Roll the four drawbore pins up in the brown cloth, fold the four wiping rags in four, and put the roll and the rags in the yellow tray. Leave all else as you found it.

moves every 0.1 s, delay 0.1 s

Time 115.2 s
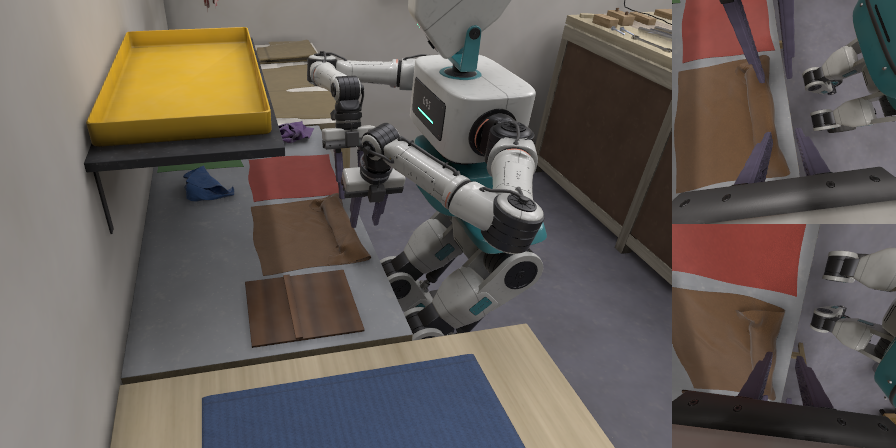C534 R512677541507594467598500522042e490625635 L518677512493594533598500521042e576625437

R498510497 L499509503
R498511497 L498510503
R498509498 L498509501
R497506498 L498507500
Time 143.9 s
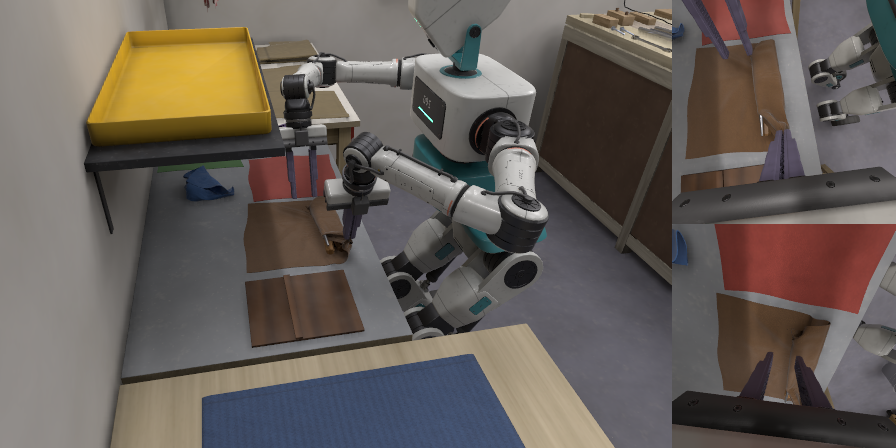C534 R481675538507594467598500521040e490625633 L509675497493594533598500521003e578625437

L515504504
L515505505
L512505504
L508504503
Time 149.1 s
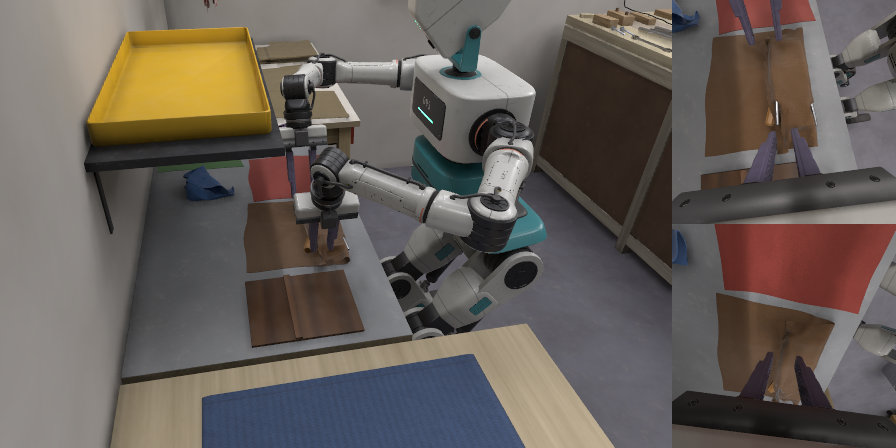C534 R481675538507594467598500521040e490625633 L493681493492594534598500521028e567627440

L495481499
L496485499
L498491500
hold
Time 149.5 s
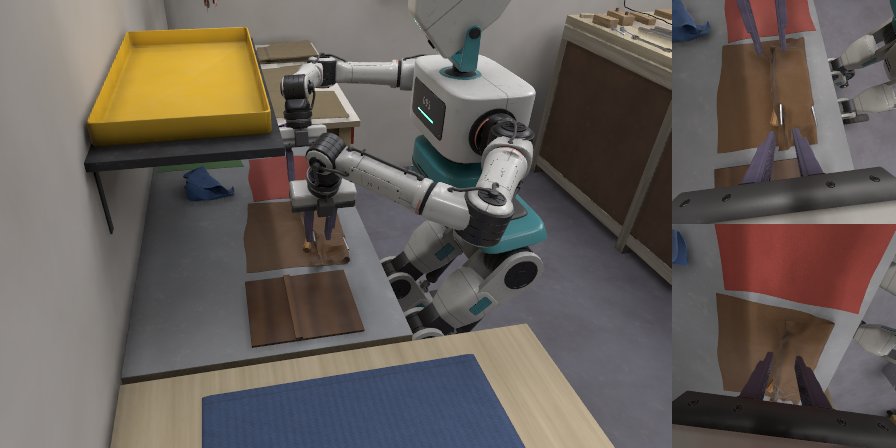C534 R481675538507594467598500521040e490625633 L491674492492594534598500521032e564625441

L500499500
hold
hold
hold
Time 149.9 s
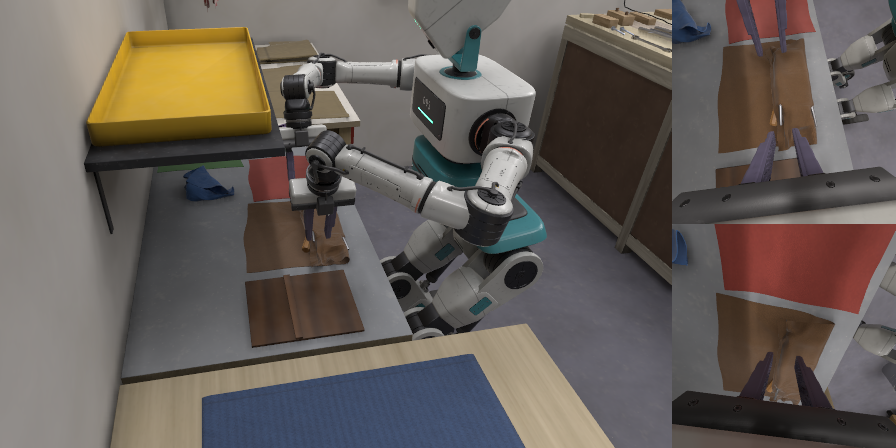C534 R481675538507594467598500521040e490625633 L491673493493594534598500521032e564625441

hold
hold
hold
hold
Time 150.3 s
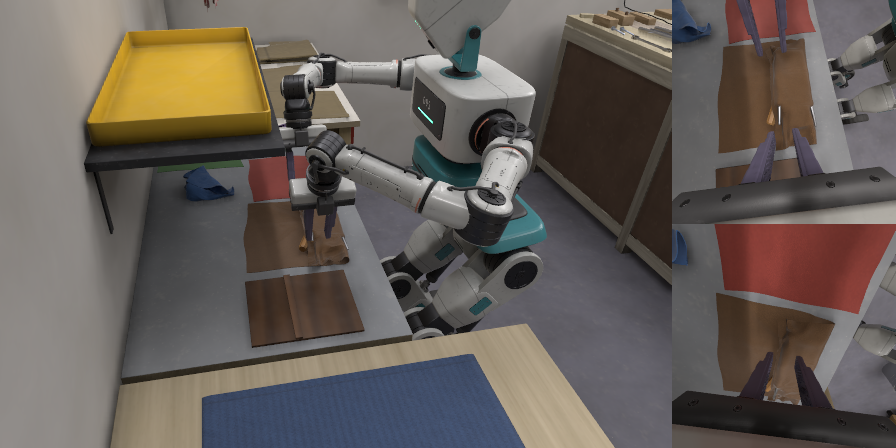C534 R481675538507594467598500521040e490625633 L491673493492594534598500521032e564625441

hold
R503500499500500500510 L500500505500500500513
R506500499500500500529 L501501510500500500535
R509500499 L503501515
R511501499500500500540 L504502517500500500540
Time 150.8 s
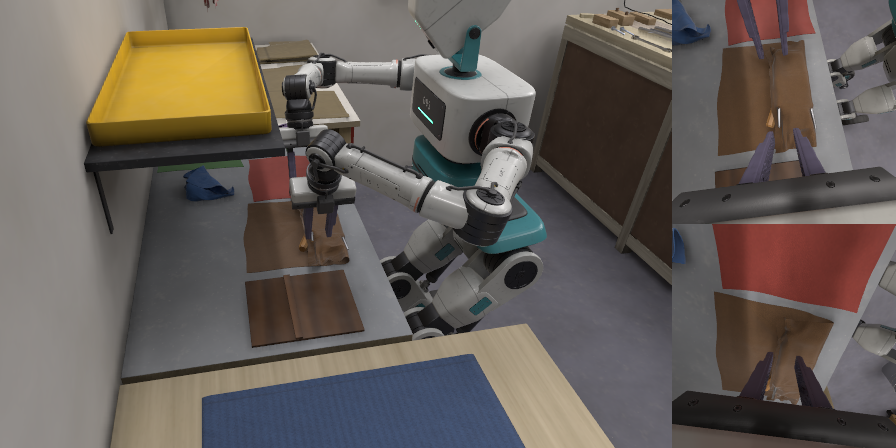C534 R483675538507594467598500521040e490625633 L491673495492594534598500521046e564625442

R512501499500500500538 L503503517500500500523
R511502499500500500535 L503503516500500500527
R509502499e499501500 L503504513e496497502
R507502499500500500514e500499500 L502505510500500500518
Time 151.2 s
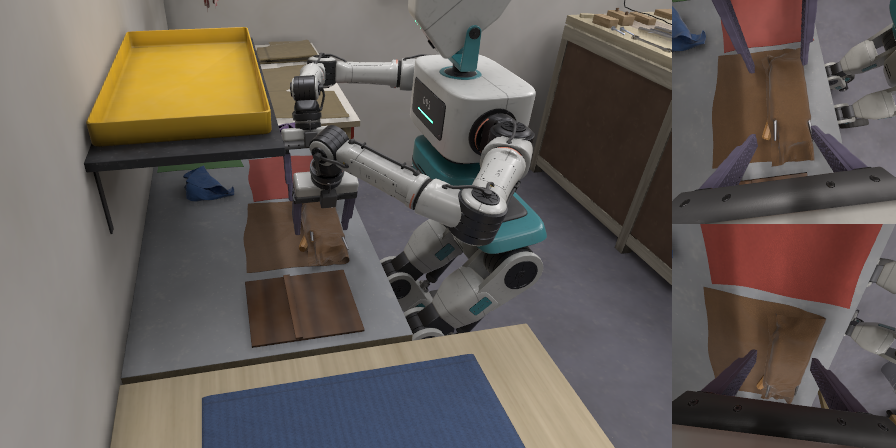C534 R487676537507594467598500521098e490626633 L493674501492594533598500521099e562625442

R505502499e500499500 L501505506
R503503499 L501506504
R501505499 L501508502
R501507499 L501510500
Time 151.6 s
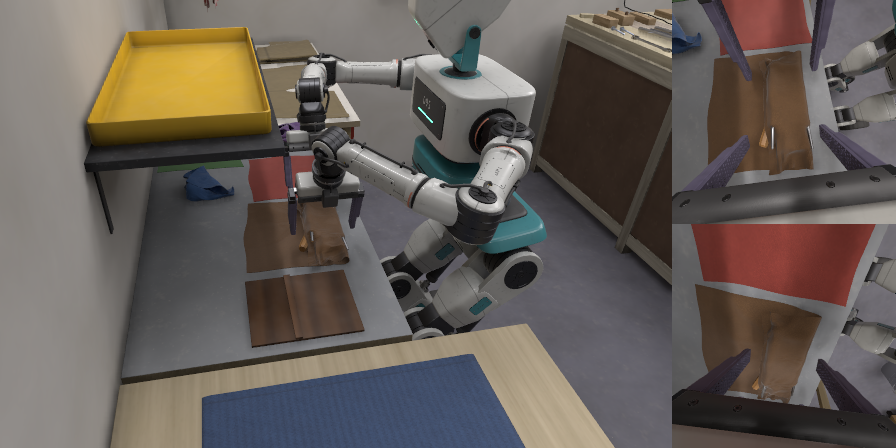C534 R490677537507594467598500521120e490626633 L494676505492594533598500521128e561625443

R501511500 L500512499
R500514500 L500514500
R500517500 L500516500
R500517499 L500516500
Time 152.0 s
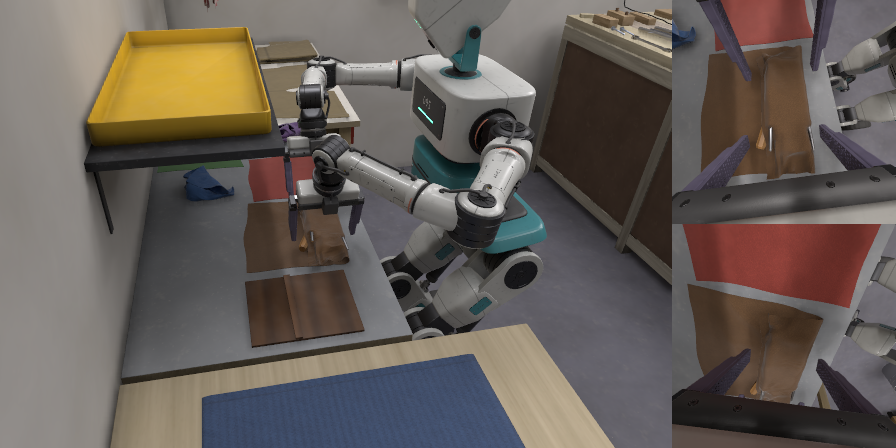C534 R490681537507594467598500521120e490628633 L494681505492594533598500521128e562627442

R500514500 L500514500
R500510500 L501510500
R500505500 L500505500
hold
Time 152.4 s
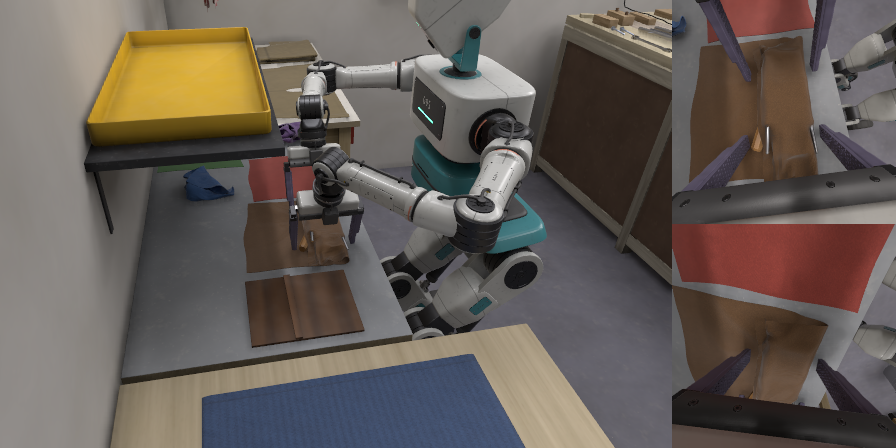C534 R490687536507594467598500521120e490631634 L494687505493594533598500521128e562629442

hold
hold
R500500500500500500493 L500500500500500500493
L501500500
hold
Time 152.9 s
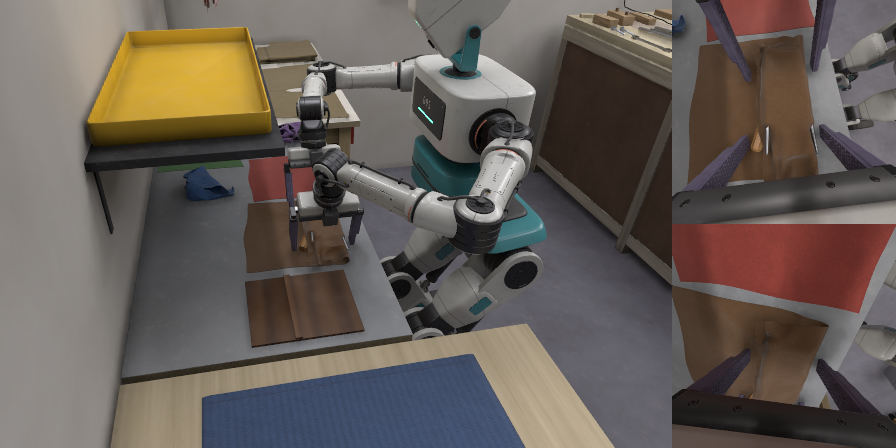C534 R490688536507594467598500521120e490631634 L494688505492594533598500521126e562630442

hold
R499500500500500500493 L500500500500500500493
hold
hold
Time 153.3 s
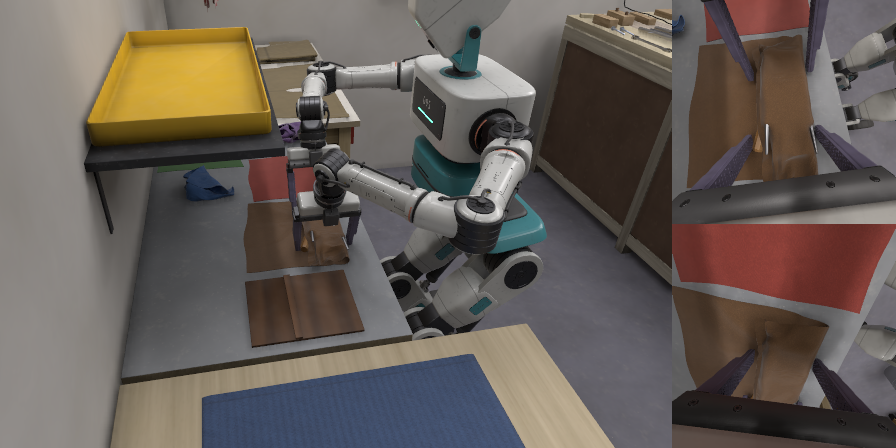C534 R490688536507594467598500521106e490631634 L494688505492594533598500521114e562630442

R500500500500500500493 L500500500500500500493
hold
R499500500500500500494 L501500500500500500493
hold
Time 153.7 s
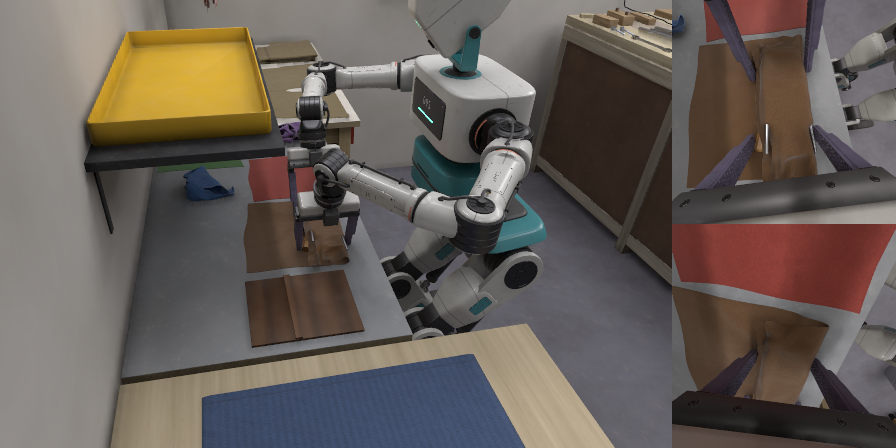C534 R490688536507594467598500521099e490631634 L494688505492594533598500521107e562630442

L501500500500500500496
hold
hold
hold
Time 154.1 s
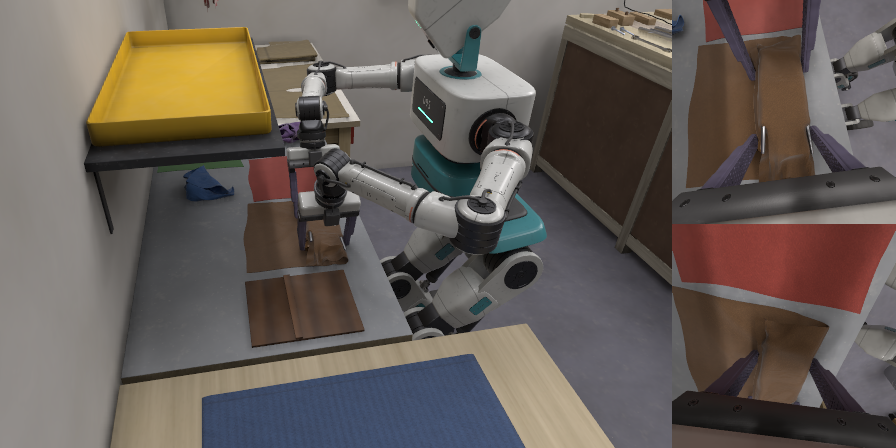C534 R490688536507594467598500521093e490631634 L494688505492594533598501521096e563630442

hold
hold
hold
hold
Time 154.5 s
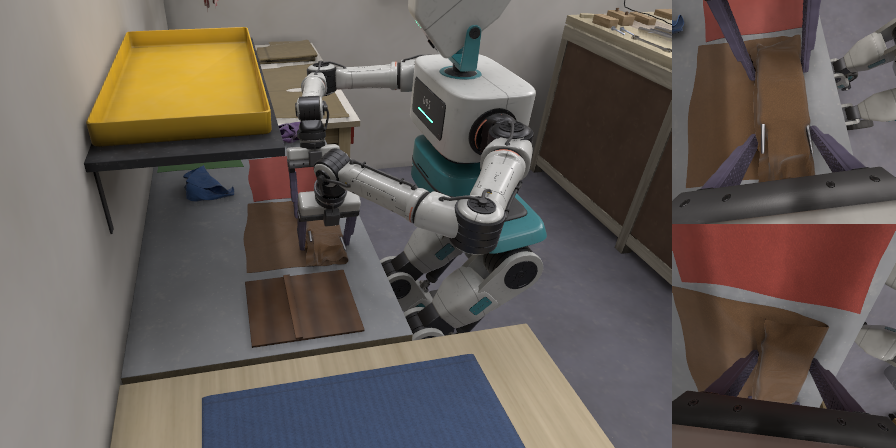C534 R490688536507594467598500521093e490631634 L494688505492594533598500521096e563630442

hold
hold
hold
hold
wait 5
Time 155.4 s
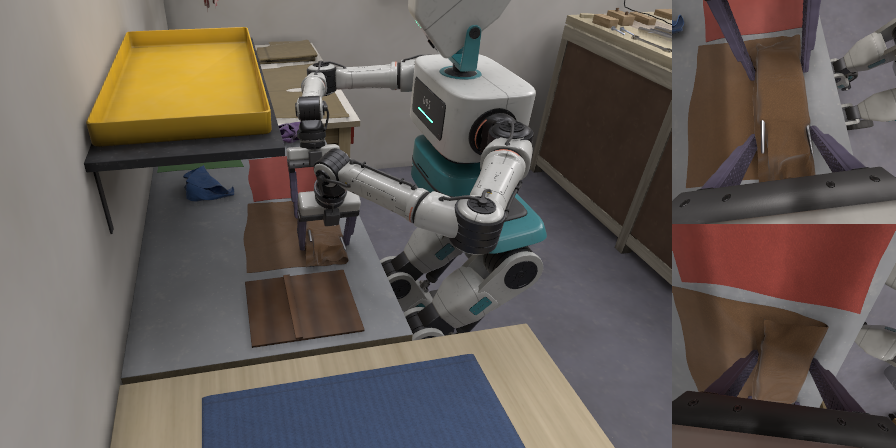C534 R490688536507594467598500521093e490631634 L494688505492594533598501521096e563630442

hold
hold
hold
hold
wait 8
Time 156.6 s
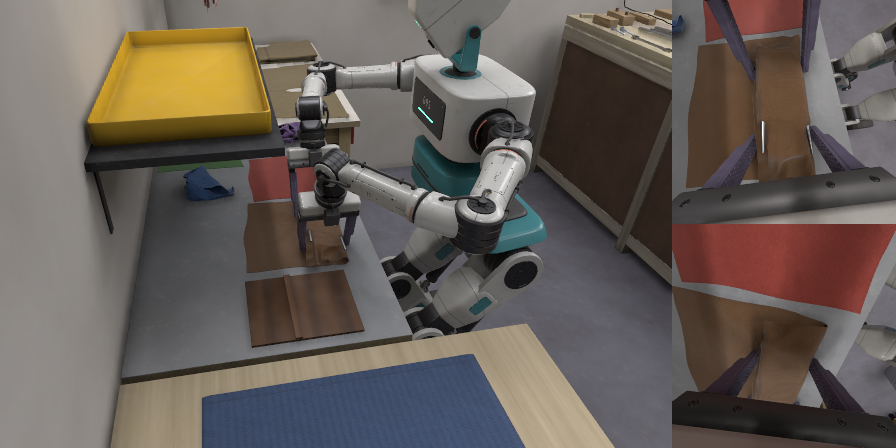C534 R490688536507594467598500521093e490631634 L494688505492594533598501521096e563630442

hold
hold
hold
hold
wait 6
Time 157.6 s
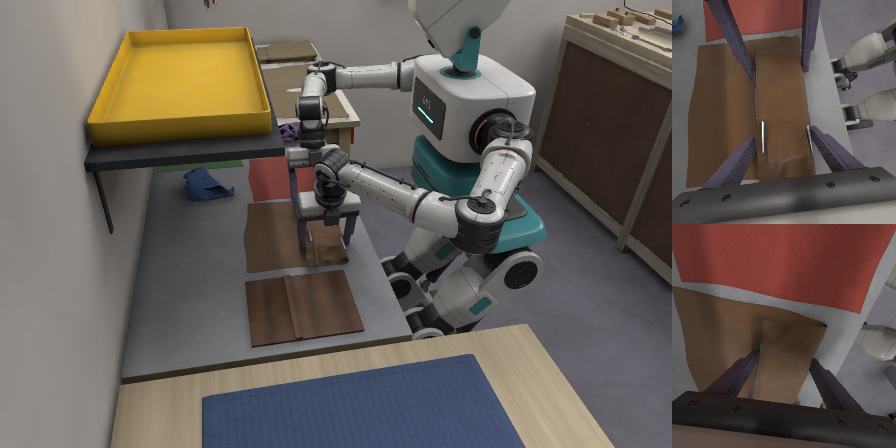C534 R490688536507594467598500521093e490631634 L494688505492594533598501521096e563630442

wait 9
R500500500500500500493 L500500500500500500493
hold
hold
hold
R499500500500500500493 L500499500500500500493
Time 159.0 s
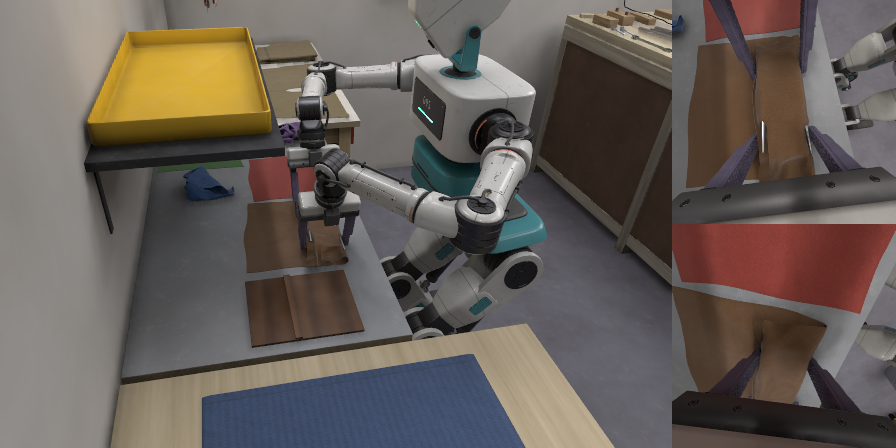C534 R490688536507594467598500521087e490631634 L494688505492594533598500521091e563630442

hold
L500500500500500500497
hold
R500500499500500500493 L500500500500500500494
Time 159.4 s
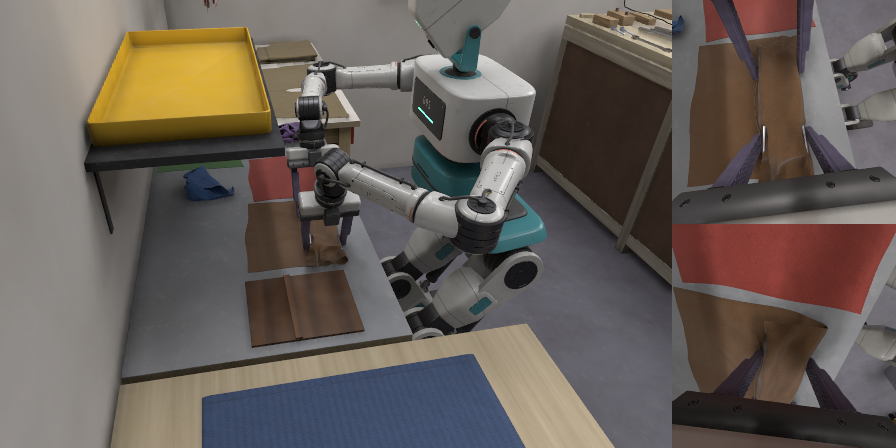C534 R489688536507594467598500521080e490631634 L494688505492594533598500521079e563630442

L501500500
R499500500
hold
hold
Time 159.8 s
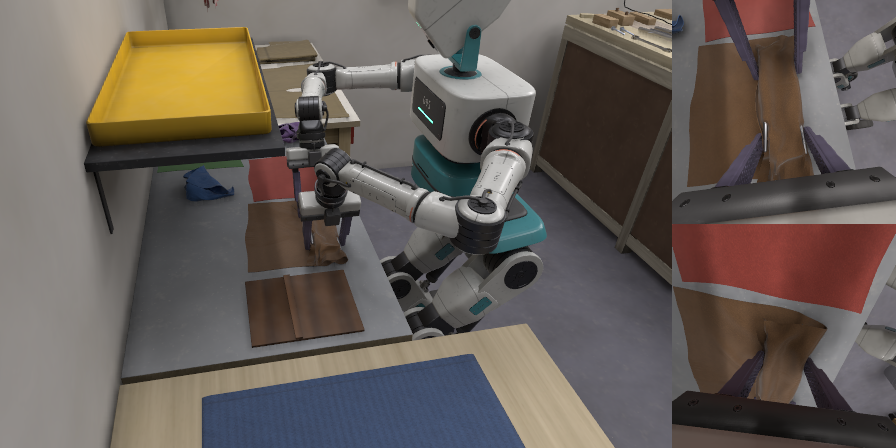C534 R489688536507594467598500521073e490631633 L495688505492594533598501521073e563630442

R500500500500500500497 L500500501500500500497
R500500500500500500497
L500500500
hold
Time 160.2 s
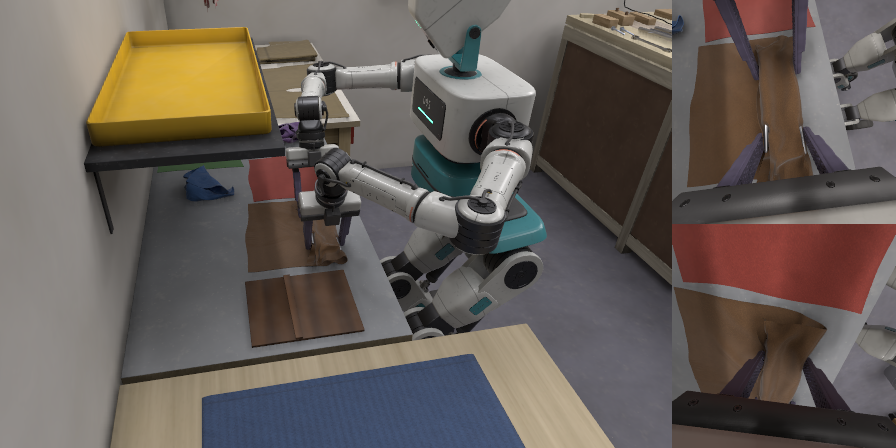C534 R489688536507594467598500521070e490631633 L495688505492594533598501521070e563630442

R500500500500500500494 L500500500500500500493
hold
L501500500
R499500500
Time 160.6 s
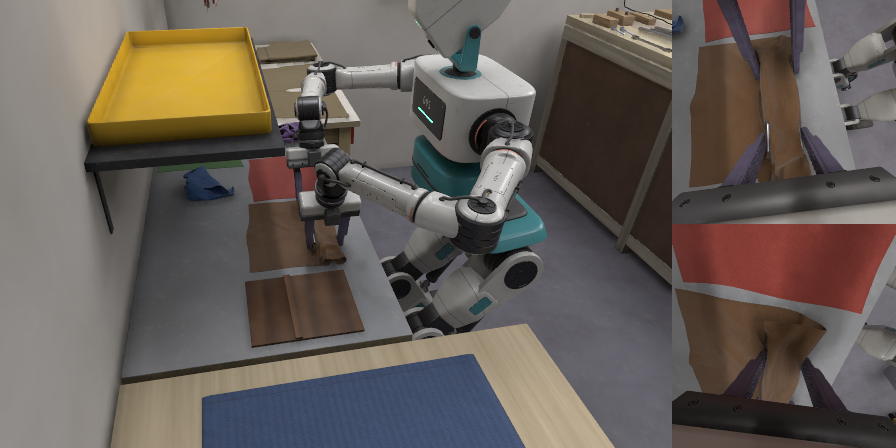C534 R489688536507594467598500521064e490631633 L495688505492594533598501521064e563630442

hold
R500500500
R500500500500500500495 L500500500500500499497
hold
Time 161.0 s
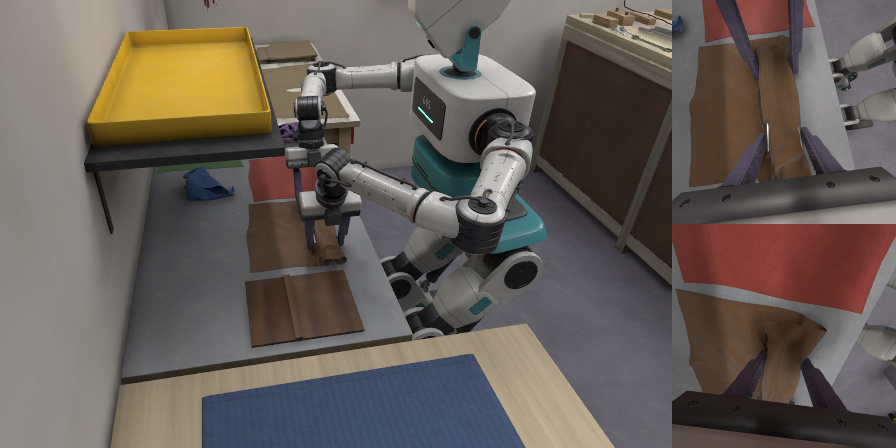C534 R489688536507594467598500521064e490631633 L495688505492594533598501521064e563630442

hold
hold
R500500500500500500495 L500500500500500501495
hold
